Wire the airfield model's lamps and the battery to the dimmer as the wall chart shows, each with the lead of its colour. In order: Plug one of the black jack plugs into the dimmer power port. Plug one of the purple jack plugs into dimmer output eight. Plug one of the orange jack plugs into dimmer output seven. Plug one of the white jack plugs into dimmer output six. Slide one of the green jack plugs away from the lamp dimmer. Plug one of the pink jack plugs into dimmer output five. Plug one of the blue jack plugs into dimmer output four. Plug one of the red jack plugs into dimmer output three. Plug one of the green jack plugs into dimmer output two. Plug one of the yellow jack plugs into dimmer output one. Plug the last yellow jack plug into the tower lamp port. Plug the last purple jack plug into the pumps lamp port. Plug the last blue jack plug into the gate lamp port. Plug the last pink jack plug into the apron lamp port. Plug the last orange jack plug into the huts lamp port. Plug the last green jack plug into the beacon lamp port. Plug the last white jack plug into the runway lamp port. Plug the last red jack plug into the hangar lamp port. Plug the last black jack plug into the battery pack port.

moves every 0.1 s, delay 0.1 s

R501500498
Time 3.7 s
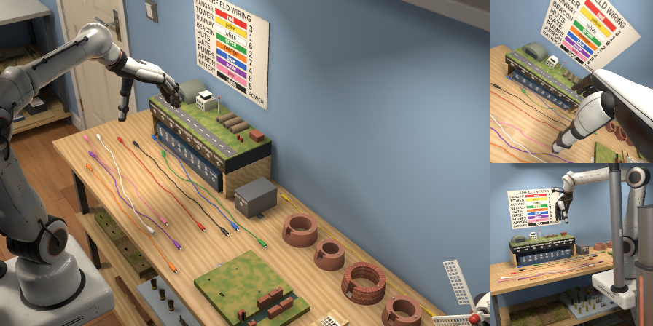C536 R425708612502600502581497559136t521485675i530648677m506649678r482650673l460647646e369653482

Ri499500500m500497500
Ri497500500m500473498r500485502l500497502
Ri494500500m500439479r501441491l502469509
Ri493500499m502425446r502417458l509424494
Rm503448440r503433425l510416454
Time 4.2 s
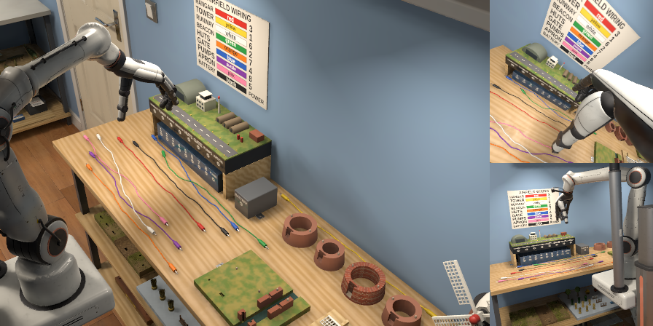C536 R425708612503600502581496559117t521484675i525648677m505598664r483604669l462623654e369653481

Rm502479460r502472437l506449436
Rr501496469l501488453
Rm501499491r501500493l500501483
Ri500501500r501500497l501501493
R504505497t500506501i500496500r500500498l501501495
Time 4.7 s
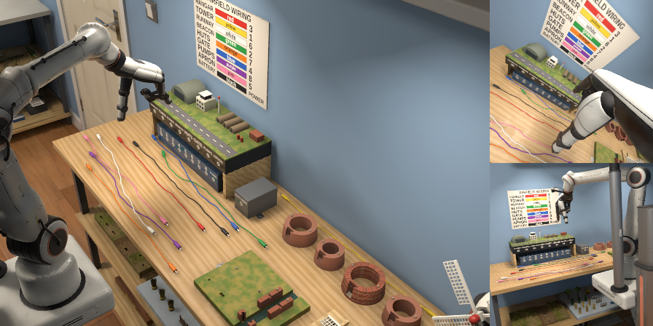C536 R425708612503600502581496559097t521484675i522643678m509562608r486557596l469554589e369653481

R504511497t500511501i500490500m500500499
R503511498t500514501i500488500
Rt500513500i500489500
R503502497t500512500i500488500
Rt500512500i500488500
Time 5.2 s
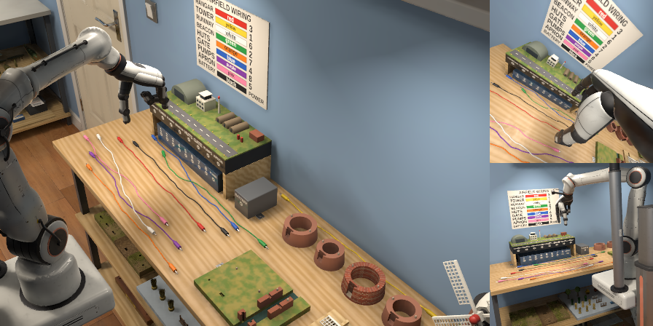C536 R425711612503600502581496559071t522502677i522628678m509562606r486557594l470555585e369653481

Rt500512500i500489500
Rt500511500i500488493
R504502498t500509498i500488487
R505502497t500509493i501489480
R506502497t500510485i502490486
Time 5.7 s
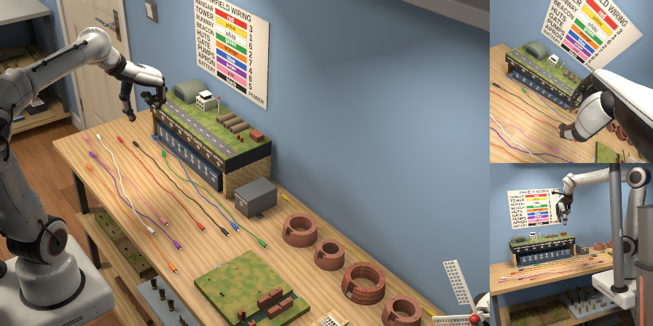C536 R425711612503600502581496559043t522520675i522606667m509562606r486557594l470555585e369653481

R505502497t500507486i502490493
Rt500504491i501496499
Rt501507492i500495500
Rt502511494i500497500
Rt501505499i500499500 B500501500
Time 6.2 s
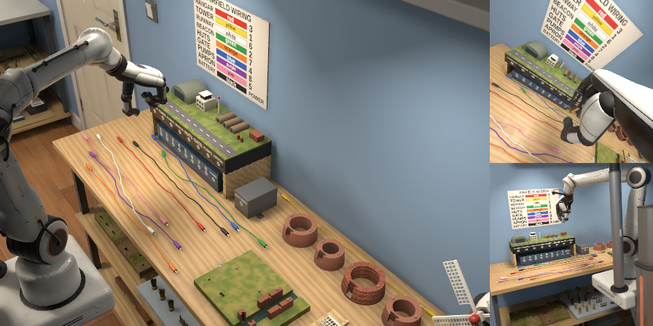C536 R425711612503600502581496559024t523533657i524594657m509562606r486557594l470555585e369653481

Rt500501500i501495498m500500498r500500498l500500499 B500508500
Rt500501499i500499500m499500500r500501500l501500500 B500521500
Rt500500497i500497499m499500500r500501500 B501536500
Rt501506497i501493498m500500497r500501497l500501497 B501547500
Rt501501500i500500499m500500501r500499500l500500501 B501554500
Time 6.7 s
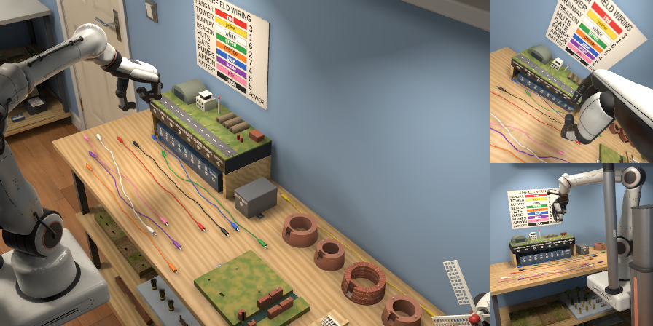C536 R419711621503600503581496559017t523538654i525591656m508562605r486558593l470556584e364653488

Rt501502501i500503501r500499501l500500501 B501558499
B502557499
Ri499502501 B501551500
B501540500
B501527500
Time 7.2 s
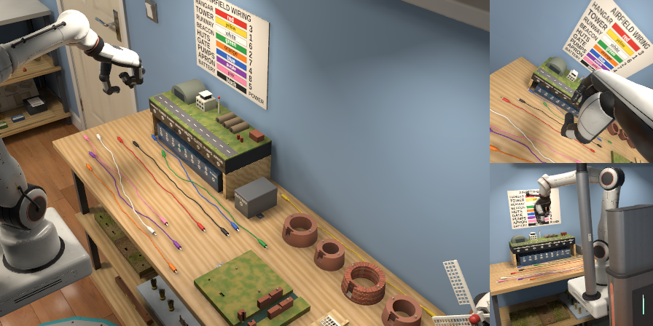C536 R403712644503600502581496559015t524540655i525592656m508562606r486557593l470556585e346653513

B500513500
hold
hold
hold
hold
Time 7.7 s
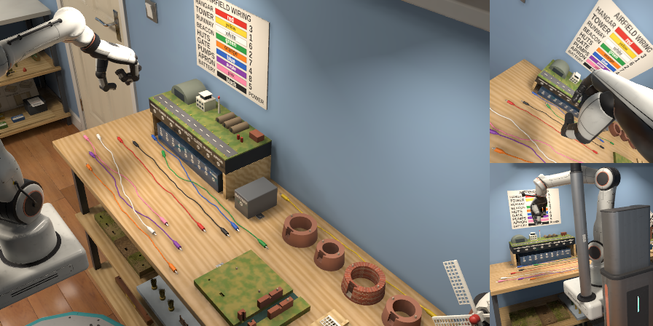C536 R399711649503600502581496559015t524540655i524593657m508562606r486557593l470556585e342653518

hold
hold
R501500498500500500500
R501504498e513500523
R502513498e513508524
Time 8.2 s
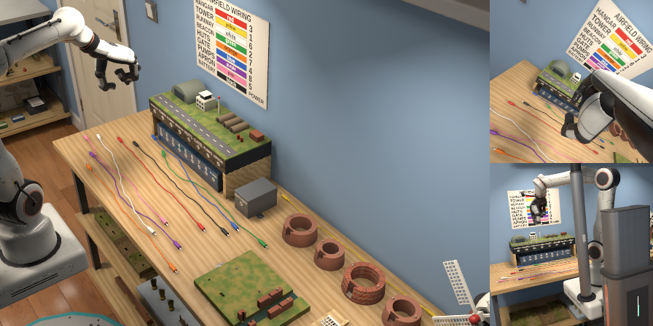C536 R399711649504600503581496559015t524540655i524593657m508562606r486557593l470556585e342653518

R504521498e513515525
R504523498e513518525
R503519498e513515524
R503512497e513508524
hold
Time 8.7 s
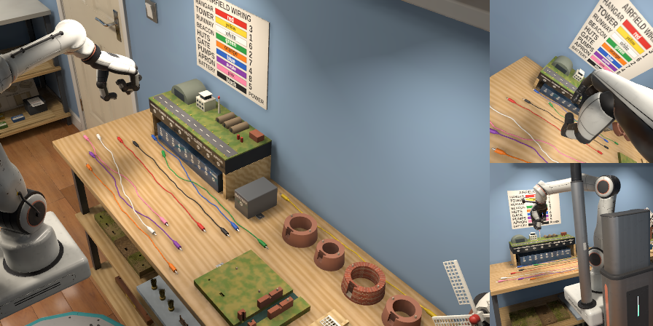C536 R399721649504600503581496559015t524540655i524593657m508562606r486557593l470556585e342662518

hold
hold
R503502498
hold
R503507501500500501500
R503516506501501502500
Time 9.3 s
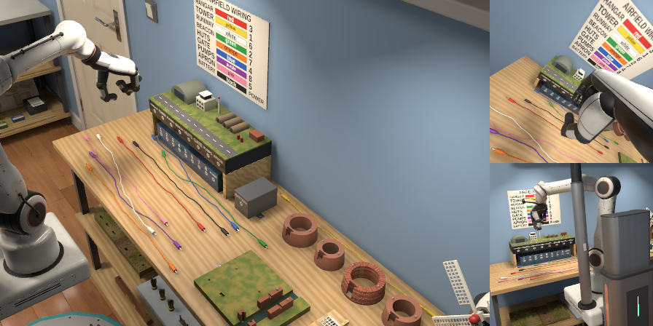C536 R399721649504600503581495558015t524540655i524593657m508562606r486557593l470556585e342663518

R502527512502502503500
R502537517503502503500
R502542520503502503500
R501546522503503504500
R501549524504503504500
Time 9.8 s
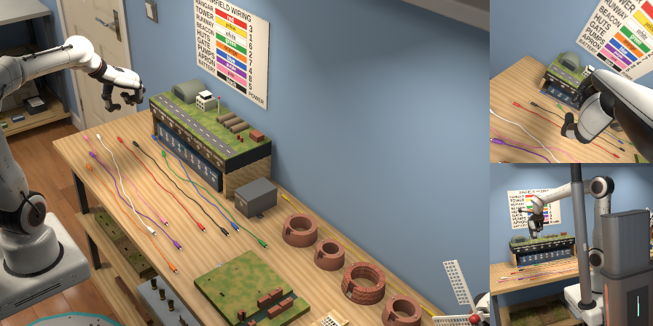C536 R398736658500600506583497556015t524540655i524593657m508562606r486557593l470556585e345662525

R500550525505503503500
R500549524505503503500
R500548524505503504500
R501549524505503504500
R501548523504503503500
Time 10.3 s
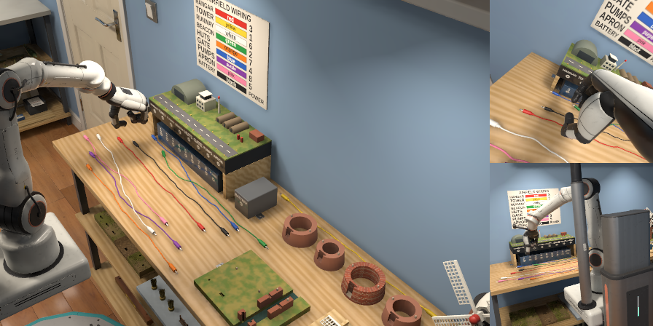C536 R397764674493599514587499550015t524541655i524593657m508562606r486557593l470556585e351662543

R500545521504503503500
R500540517504503502500
R500533510504502502500
R501524504503501501500
R502515499502501500500
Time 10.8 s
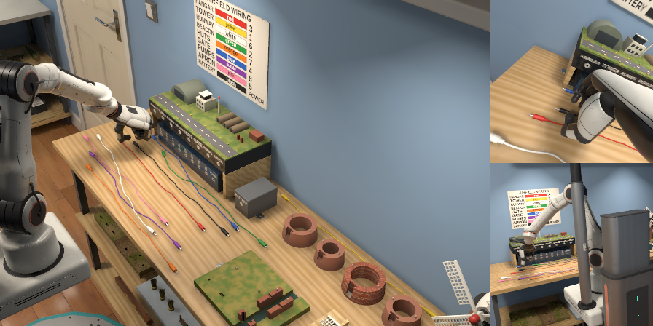C536 R397785684489597520589501546015t524541655i524593657m508562606r486557593l470556585e356666560

R502506498
hold
R502500499
hold
R502501500
R502503501
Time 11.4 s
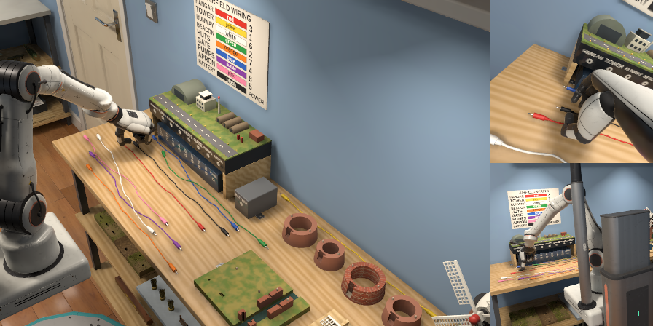C536 R397788685489597521589500546015t524541655i524593657m508562606r486557593l470556585e357667562

R502504502499500500500
R502505502499501500500
R502505501
R502506499
R502505498
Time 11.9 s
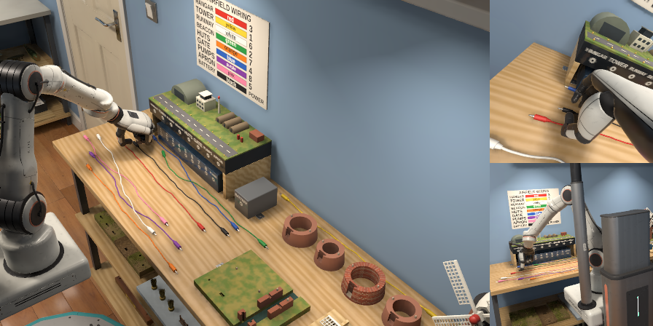C536 R397790686490597520589500545015t524541655i524593657m508562606r486557593l470556585e358668565

R502506498
R502506498
R502506499
R501505499
R501504498
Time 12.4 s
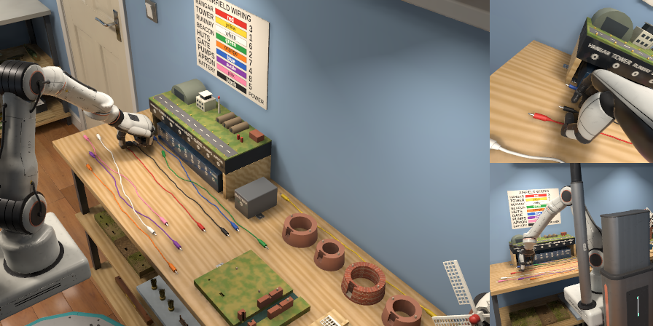C536 R397793686490597520589500545015t524541655i524593657m508562606r486557593l470556585e358669567

R502503498
R502504498
R499500498
R500499498
hold
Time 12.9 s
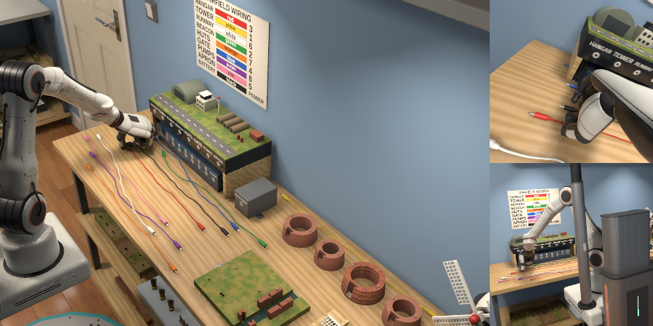C536 R397794686490597520589500545015t524541654i524593656m508562606r486557593l470556585e358669567

hold
hold
hold
R503501499t500503500i500498500
R502501498t500505500i501495500
R501502498
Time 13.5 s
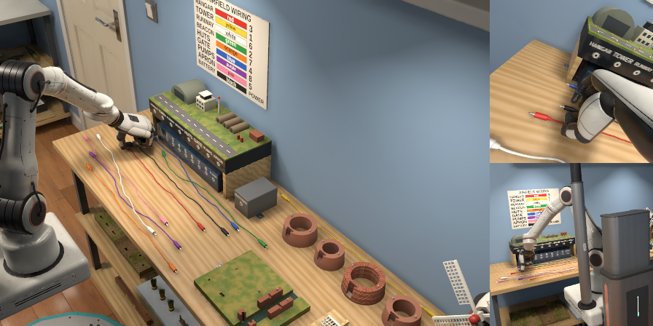C536 R397794686490597520589500545013t524542655i524592657m508562606r486557593l470556585e358669567

Rt500503500i501495500
Ri500495500
Rt500502500i500495500
Rt500502500i500495500
Rt500503500i501495500
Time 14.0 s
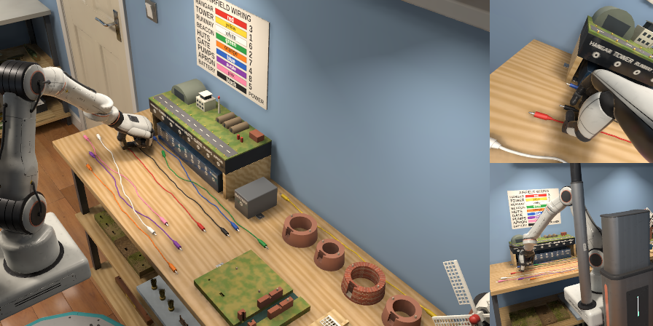C536 R397794686490597520589500545005t525547654i525584657m508561606r486557593l470556585e358669567

Rt500503500i501495500
Rt499504500i500495500
Rt500504500i500495500
Rt500499500i500499500
Rt501503498i501495497m500500498r500501498l501500498
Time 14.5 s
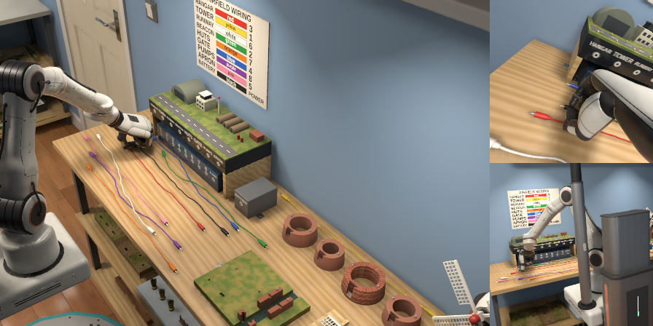C536 R397794686490597520589500545000t524551655i526579657m509561606r486557593l470556585e358669567

Rt501509495i502491494m500499495r500500496l501500496
Rt501512495i502489494r500500496
R502495499t501510496i501491495m500500495r500500496l501501496
R502489499i501491496m501500495r500500496l501501496
R502480499t501508497i501493497m501500496r500501496
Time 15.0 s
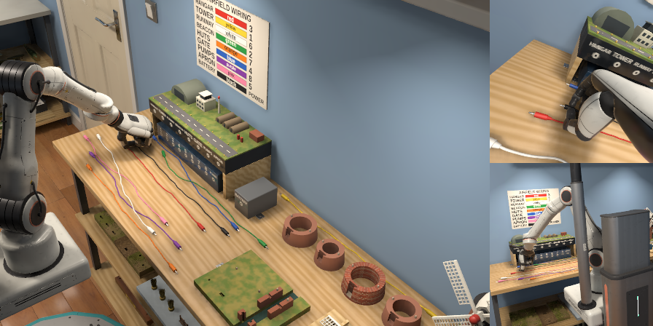C536 R397792686490597520589500545000t525552654i526577656m509561599r486557588l470557579e358669567

R501475498t501504499i501496499m500500496r500501496l500501497
R501473498500504500500t500504499m500500496r500501496l500501497
R501477498500508500500t500505498i501495498m500500496r499501496l500501497
R501483499501512501500i501494497m500501496l500501497
R501489498501516501500t501507497i501493496r499502498
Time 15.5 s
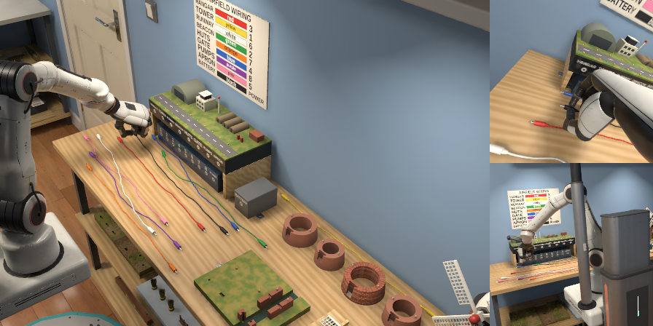C536 R397780686492597522593500537000t524551654i527578657m509561592r486558582l470558574e356666561

R501491498501518500500m500502498l500501498
R501492498502518500500t501509496i501492496m500502498r500502499
R501492498502518500500r500502499
R501492498501518500500t501509496i502491496
R501492499501518500500
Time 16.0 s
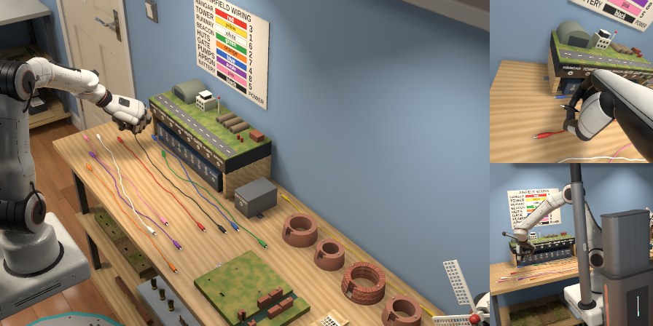C536 R397774686499596528600500504000t524552654i526577657m509564589r486561580l469559572e354667562

R501492499501518500500
R501492498501518500500
R500492498502518499500
R501492498502518499500
R501492498501518499500
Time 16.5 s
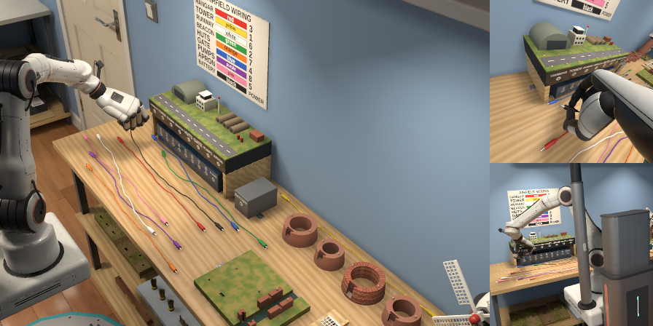C536 R397769685510595530595500470000t524551654i527577657m509564589r486561580l469559572e352669568

R502492498501518499500
R502492498501517499500
R502492498501518499500
R502493498501518499500
R502493497501518498500
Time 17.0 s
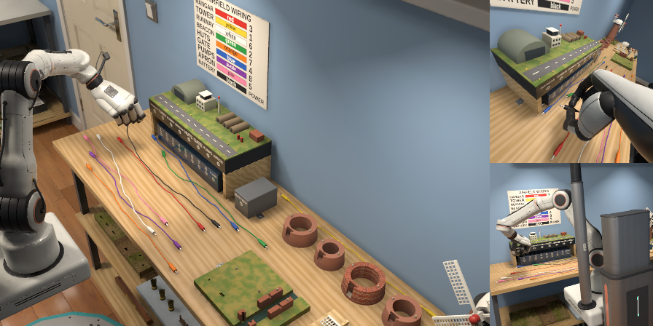C536 R397765685520594528582500442000t524551654i527577657m509564589r486561580l469559572e352673576

R503491496501517498500
R505486494501515499500
R509481488500512499500
R518478477500507499500
R527480466
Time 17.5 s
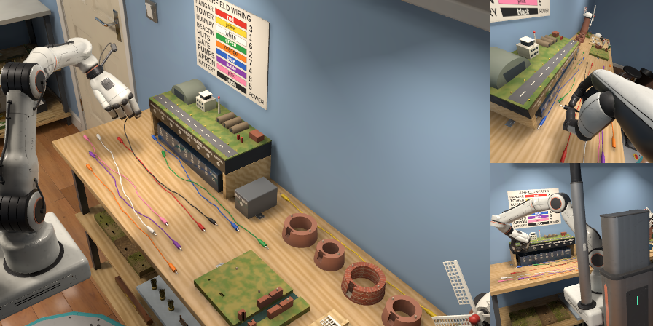C536 R400756681530593522560500420000t524551654i527577657m509564589r486561580l469559572e353676582

R532485459
R533492458
R534496457
R534498457
R534500456
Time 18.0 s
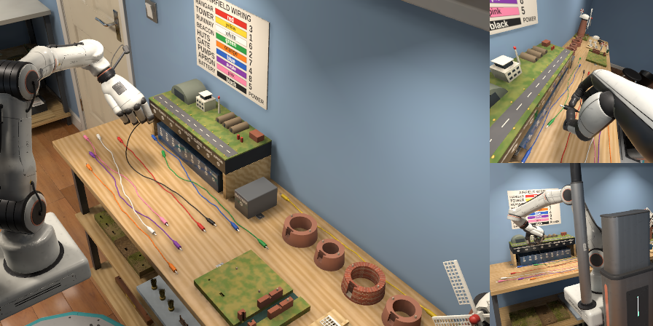C536 R416750660530593523560501420000t524551654i527577657m509564589r486561580l469559572e355668564

R534500456
R534500456
R534501456
R534504456
R534507456
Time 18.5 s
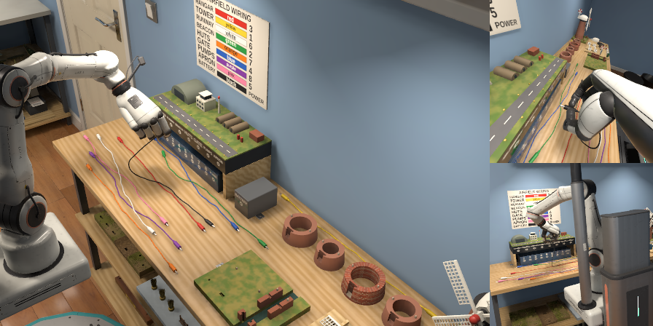C536 R432750637530593523560501420000t524551654i527577657m509564589r486561580l469559572e355663548

R533513458
R532520460
R529530463
R525537468
R521543474
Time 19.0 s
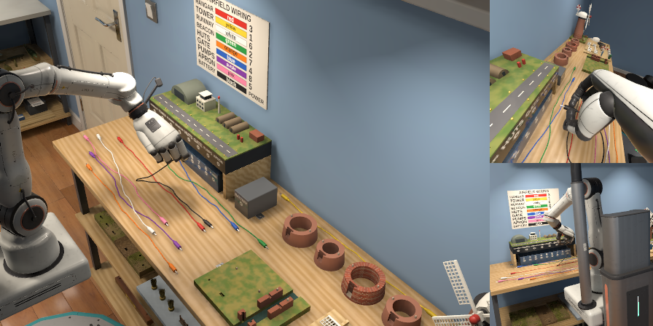C536 R447758617530593523560500420000t524551654i527577657m509564589r486561580l469559572e354662541

R519546477
R517542483
R515536489t502510496
R513527496
R511519501
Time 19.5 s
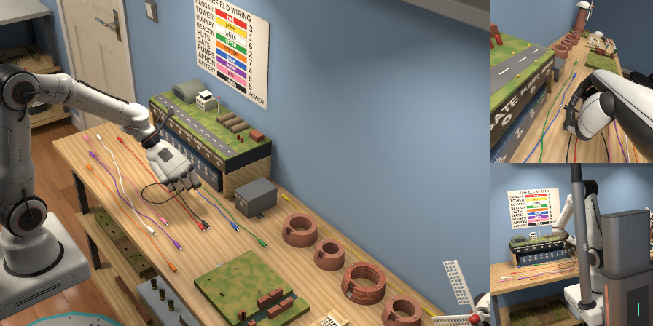C536 R456779607530593522560500420000t524552654i527577657m509564589r486561580l469559572e361663547

R507509502
R503504500
hold
hold
hold
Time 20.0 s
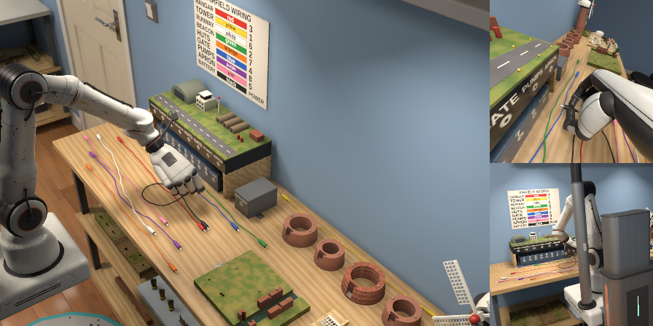C536 R458784608530593522559499420000t525552655i527577657m509564589r486561580l469559572e365665550

hold
R501502499
hold
R501502499
hold
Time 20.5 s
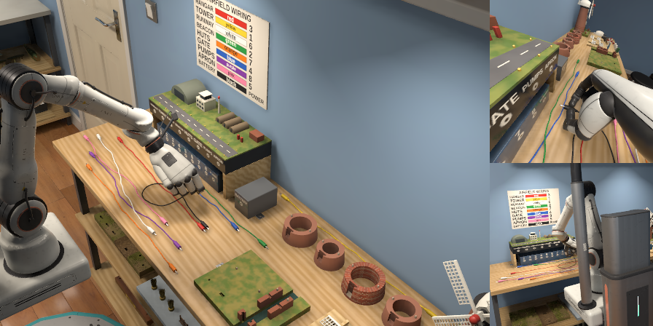C536 R458784608530593522559499420000t525552655i527577657m509564589r486561580l469559572e365665550

hold
hold
R505501501499502502500
R508501505497504505500
R511502508495505507500
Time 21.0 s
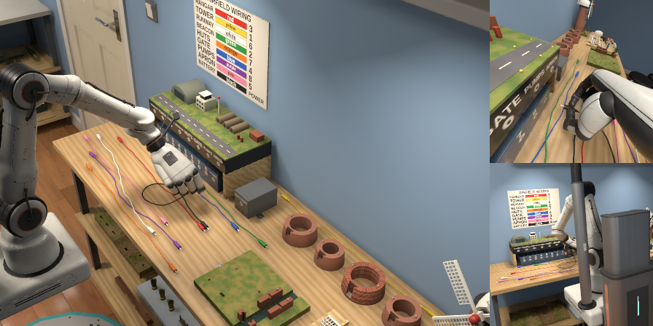C536 R459784608529594520558499418000t525552655i527577657m509564589r486561580l469559572e365665551

R513502509494506508500
R513503509494506509500
R512503509495505508500
R509502506497503504500
R507501504
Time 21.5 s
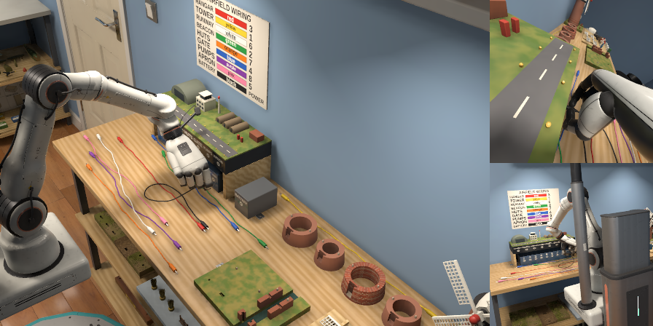C536 R465785613517598508549498413000t525552655i527577657m509564589r486561580l469559572e376671562

R506501502
R505501501
R504502500
R503501500t502508496i501493496
Rt501505498i500495498
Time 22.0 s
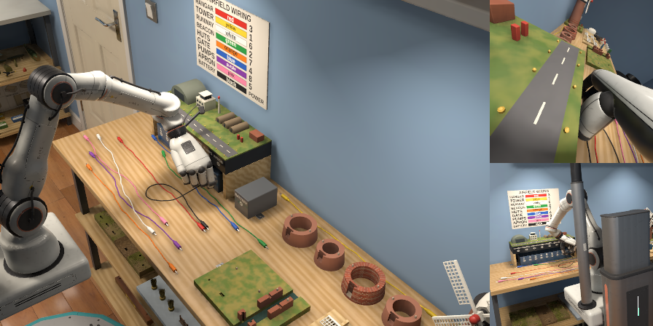C536 R467785614517598507549498413000t525552655i527577657m509564589r486561580l469559572e378673564

Rt501504498i500496498
Rt502505497i501495497
Rt502504498i501496498m500500501l500500501
Rt502506498i501495497r500500501
R502501500t501509496i501492495m500500502l501499502
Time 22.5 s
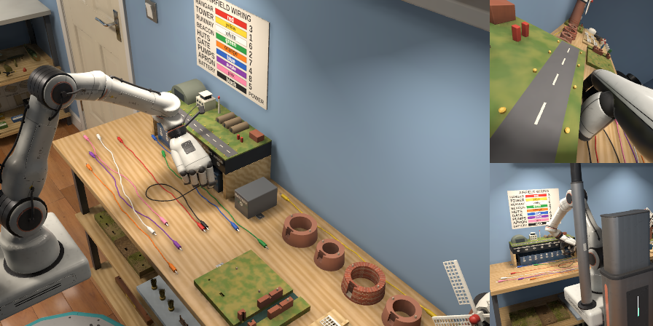C536 R467784614517598508549498413000t525551654i526577657m509564589r486561580l469559572e378673564

R504501501t502513494i502488493l501499501
R504502501t503515493i503486492r500500499l501500500
Rt503517492i503485491m500500499
R504501501t504519491i504483490l500501499
R504501501i504482489
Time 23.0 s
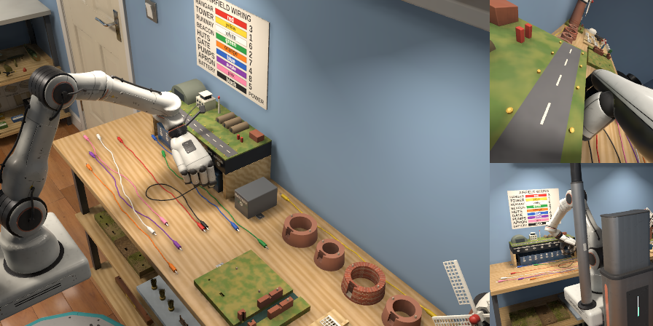C536 R468784615517598508549498413000t524552654i526577657m509564590r486561580l469559573e379673565

R505501501t504519490
R506502502
R507502503
R508501504
R508501504
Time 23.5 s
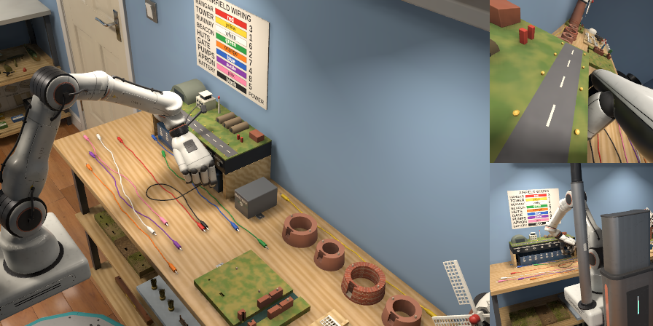C536 R469784616517598508549498413000t523553654i526577657m509564589r486561580l469560572e380674565

hold
R505502502
hold
hold
R500502498t503509496i502490495
R497502496t500500499i500499500
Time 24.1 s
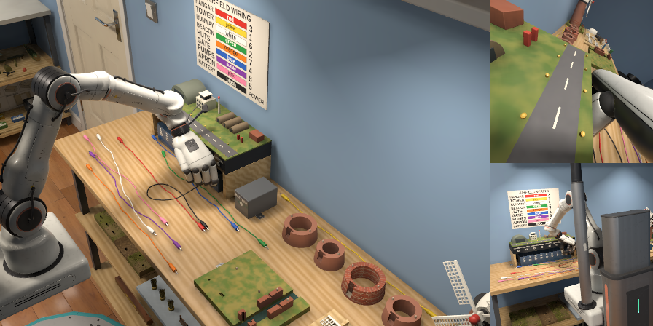C536 R470784617517598508549498413000t523553654i526577657m509564589r486561580l469560572e380674566

R497502496t500499500i500501500
Rt499499500i500502500
Rt499498500i500502500
R499502498500500501500t499497500i499503500
R500502498t500491500i498511499m500499506r500499502l501497503
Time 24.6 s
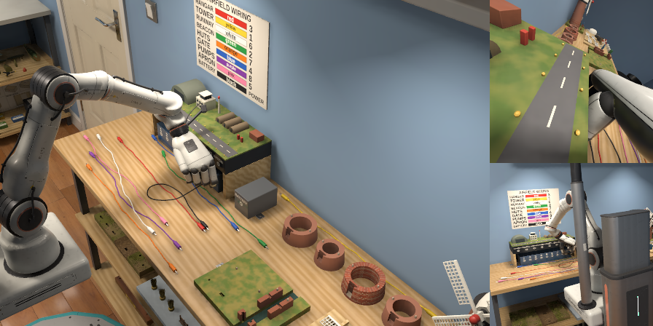C536 R469784616517598508549498413000t523551654i526580658m509564589r486561580l469560572e380674565

Rt501493500i498513498m500498510r500497509l500498504
Rt501496500i499507499m500498511r500499507l501497508
Ri500501500m499500508r500499504l501500505
R499500498i500498500m499500505r500500503l501500503
R492494494500498500500m500500503l500500502
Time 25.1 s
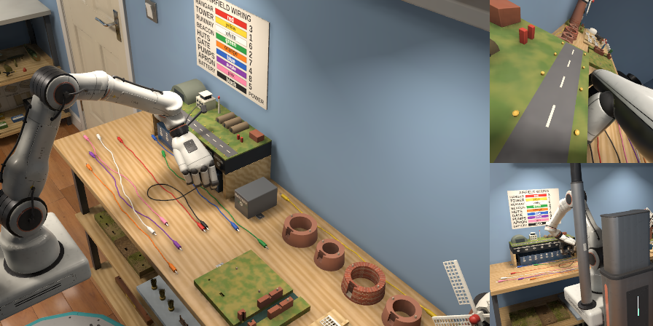C536 R469784616517598508549499413012t524543654i524592656m509561601r486559587l469556579e379674565

R484488491500495500500m500500502r500500503l500500502
R474487495500490500500t501501500i500499500r500500503l500500502
R466492502500486500500l501500502
R461496510500484500500r500499502
R460499515501482501500r500499502l501499501
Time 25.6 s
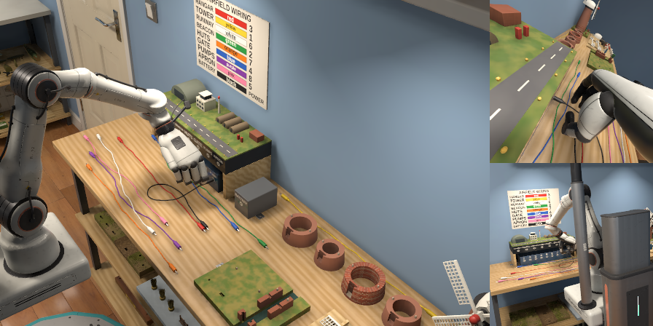C536 R457779615516598510561498421011t524544654i525590657m509561605r486558592l469556583e369667557

R460502518501481501500l500499501
R461503518501481501500
R461503519501481501500
R461503520501481501500
R460503521501481501500
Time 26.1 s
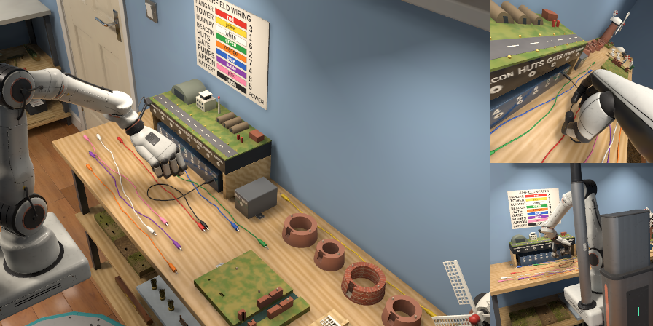C536 R434780626512598516584498446010t524544654i525590657m509561605r486557594l469555584e357663547

R461503520501481501500
R461503520501481502500
R461503521501481502500
R461503521501480502500
R462503521501480502500
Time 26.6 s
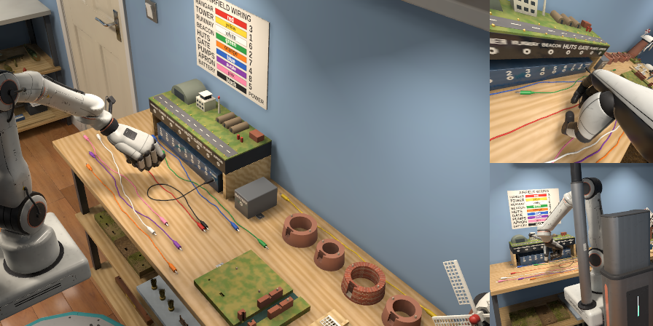C536 R414781637507598519597498476010t524544654i525590657m509561605r486557594l469555584e351662540

R462503521501481502500
R462502521502481501500
R462502521502481502500
R462502521501481502500
R462502522501480502500
